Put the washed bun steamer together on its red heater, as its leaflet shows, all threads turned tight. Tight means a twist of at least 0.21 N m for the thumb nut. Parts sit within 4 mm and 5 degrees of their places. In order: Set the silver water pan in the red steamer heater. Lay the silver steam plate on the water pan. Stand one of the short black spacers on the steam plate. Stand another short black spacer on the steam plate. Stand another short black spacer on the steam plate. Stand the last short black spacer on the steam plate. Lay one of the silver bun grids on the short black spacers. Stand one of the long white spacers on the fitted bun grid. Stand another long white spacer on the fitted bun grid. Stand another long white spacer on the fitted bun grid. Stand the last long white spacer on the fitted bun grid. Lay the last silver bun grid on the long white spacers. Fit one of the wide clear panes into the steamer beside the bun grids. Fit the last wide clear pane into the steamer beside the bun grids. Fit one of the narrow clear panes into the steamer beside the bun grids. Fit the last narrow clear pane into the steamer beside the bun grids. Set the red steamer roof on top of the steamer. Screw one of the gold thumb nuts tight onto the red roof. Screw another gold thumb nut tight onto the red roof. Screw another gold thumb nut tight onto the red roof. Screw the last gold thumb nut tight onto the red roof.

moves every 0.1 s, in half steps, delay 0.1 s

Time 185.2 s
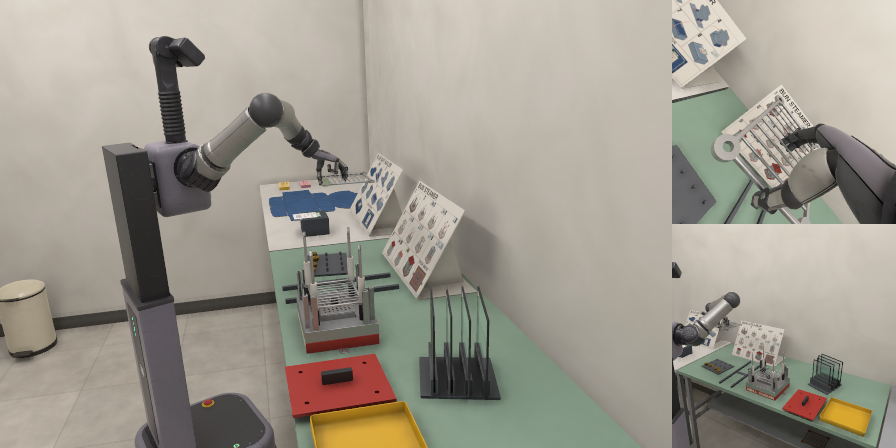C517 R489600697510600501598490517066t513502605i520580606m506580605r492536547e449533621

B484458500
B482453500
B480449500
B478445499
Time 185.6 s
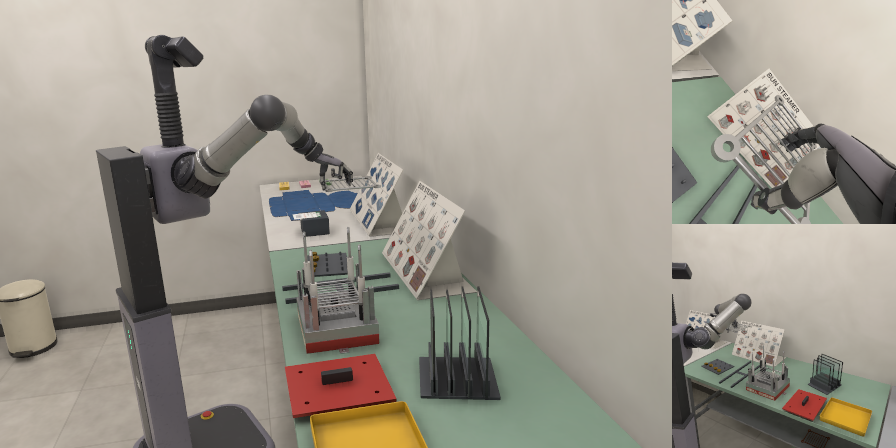C517 R493600676510600501598490517066t513502605i520580606m506580605r492536547e453533600

B477441499
B476438499
B475435500
B474434500
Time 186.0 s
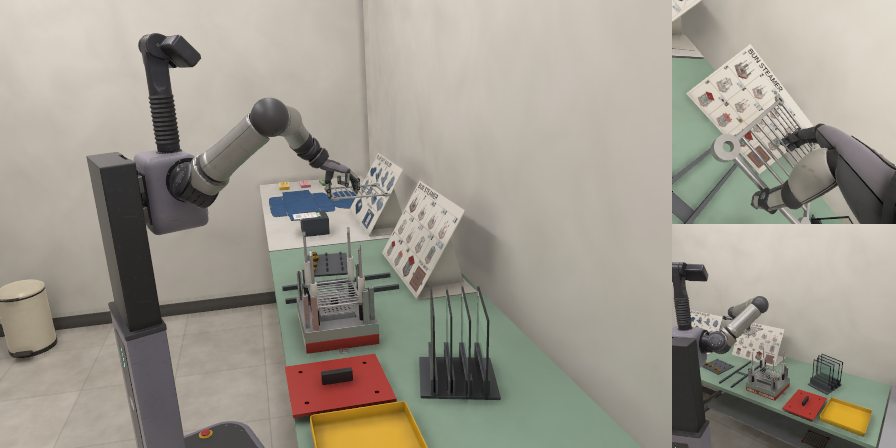C517 R498600647510600502598490517066t513502605i520580606m506580605r492536547e457533572

R498498500 B473433500
Ri500487501m499485499 B473432499
B473432499
B474432499
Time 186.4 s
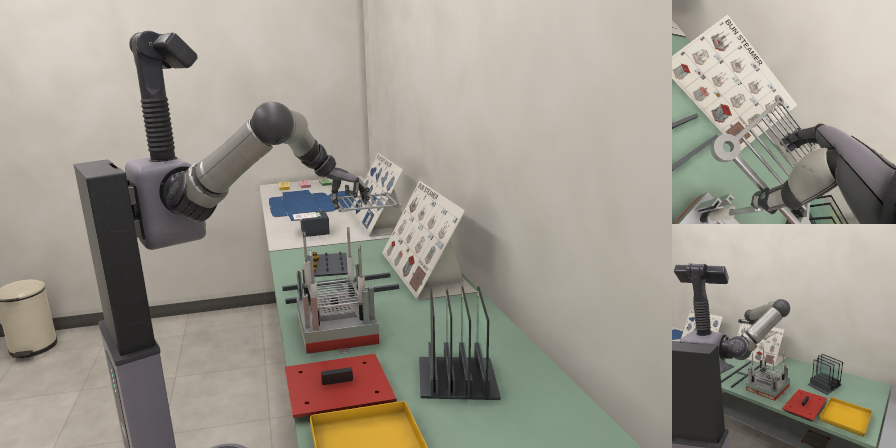C517 R503600616510600502598490516066t513502605i520580606m505580605r492536547e462533540

B474434500
B475436500
B476438499
B477441499
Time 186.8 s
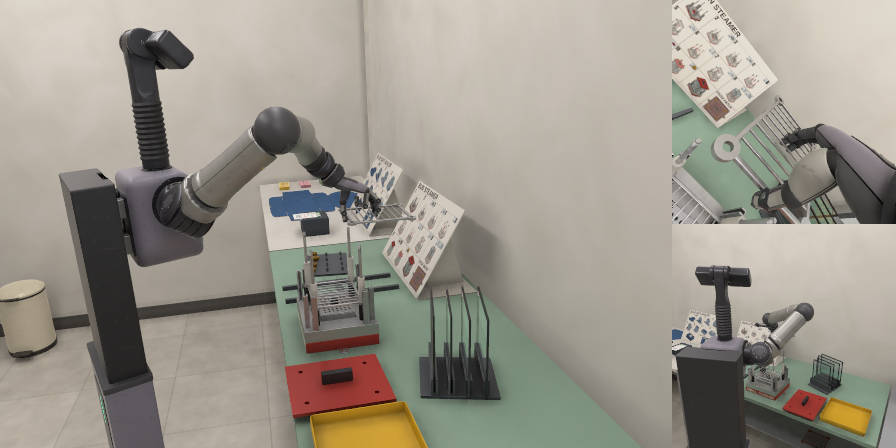C517 R508600586510600502598490516066t513502605i520580606m505580605r492536547e467533511

B478444499
B480449500
B482453500
B484458500
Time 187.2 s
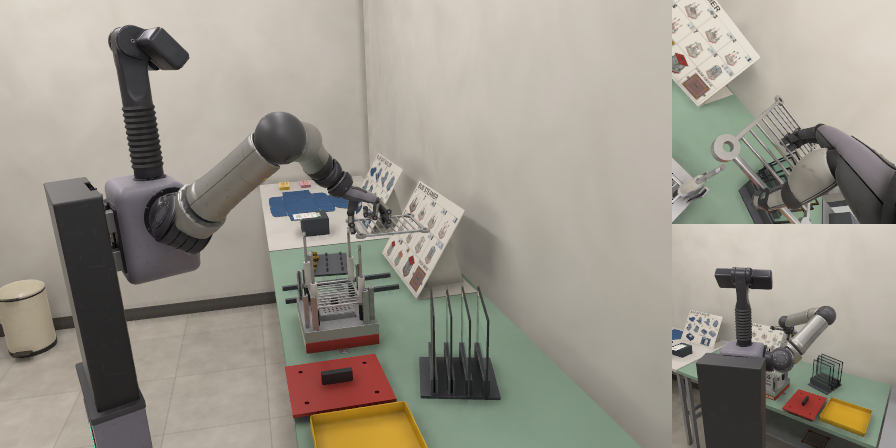C517 R512600562510600502598490516066t513502605i520580606m505580605r492536547e471533487

B486463500
B488470500
B490476499
B492481499
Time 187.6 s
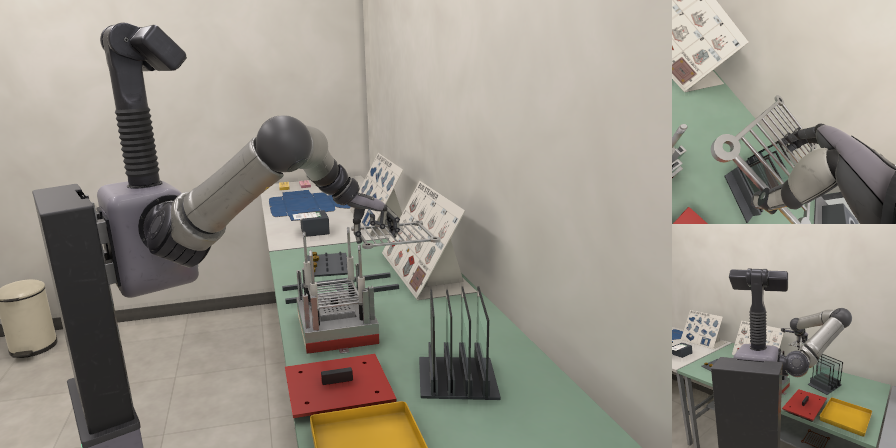C517 R514600547510600502598490516066t513502605i520580606m505580605r492536547e473533472

B495487500
B498494500
hold
hold
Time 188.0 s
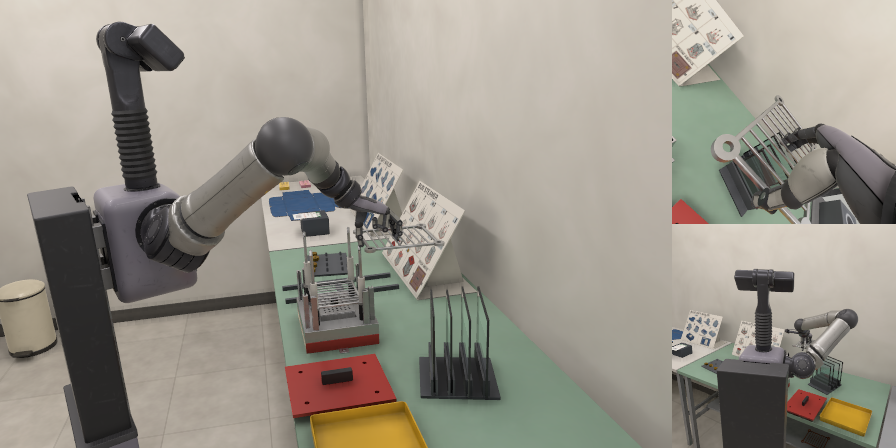C517 R515600543510600502598490516066t513502605i520580606m505580605r492536547e474533468

hold
hold
R490498510500486498500
R480500524500470498500
